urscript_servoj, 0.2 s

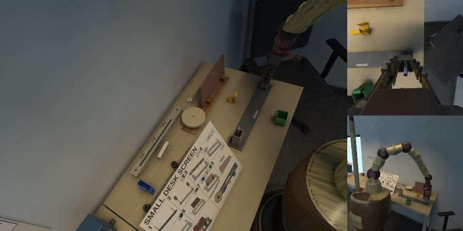R joints 51 25 35 84 12 31 -62, 444 -458 88, 14 0 -99, 1 -100 0, 41. Torso joints 249. Base. Camera 306 396 929, 43 -42 -80, -83 -53 -18
servoj([0.8874, 0.4407, 0.6155, 1.4583, 0.2175, 0.5417, -1.0767])
rq_move(176)
set_torso([0.249])
set_base([0.000, 0.000, 0.0000])

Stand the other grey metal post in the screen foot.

servoj([0.8859, 0.4471, 0.6193, 1.4557, 0.2210, 0.5342, -1.0787])
rq_move(196)
